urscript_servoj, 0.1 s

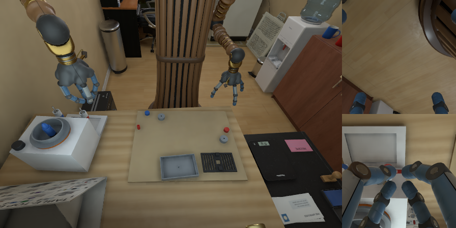R joints 77 99 -113 120 86 -65 -1, 524 -454 994, 0 -1 -100, 74 67 -1, 20, tips 0 -20 179, 20 0 179, 0 20 179, -20 0 179. L joints 0 -46 9 138 0 -92 95, 201 323 752, 0 11 -99, 20 -97 -10, 195, tips 0 110 179, 110 0 179, 0 -110 179, -110 0 179. Torso joints 421. Base. Camera 1036 -111 1492, -65 4 -76, 1 100 4
servoj([1.3476, 1.7313, -1.9802, 2.0891, 1.5013, -1.1431, -0.0122]) # right
rq_move(229) # right
set_thumb([0.000, -0.020, 0.179]) # right
set_index([0.020, 0.000, 0.179]) # right
set_middle([0.000, 0.020, 0.179]) # right
set_ring([-0.020, 0.000, 0.179]) # right
servoj([0.0081, -0.7966, 0.1499, 2.4037, 0.0025, -1.6020, 1.6633]) # left
rq_move(0) # left
set_thumb([0.000, 0.110, 0.179]) # left
set_index([0.110, 0.000, 0.179]) # left
set_middle([0.000, -0.110, 0.179]) # left
set_ring([-0.110, 0.000, 0.179]) # left
set_torso([0.421])
set_base([0.000, 0.000, 0.0000])

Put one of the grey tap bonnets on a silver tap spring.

servoj([1.2859, 1.7034, -1.9983, 2.1509, 1.4448, -1.1465, 0.1249]) # right
rq_move(226) # right
set_thumb([0.000, -0.022, 0.179]) # right
set_index([0.022, 0.000, 0.179]) # right
set_middle([0.000, 0.022, 0.179]) # right
set_ring([-0.022, 0.000, 0.179]) # right
servoj([0.0082, -0.7964, 0.1494, 2.3997, 0.0024, -1.5982, 1.6637]) # left
set_torso([0.422])
set_base([0.000, 0.000, 0.0003])
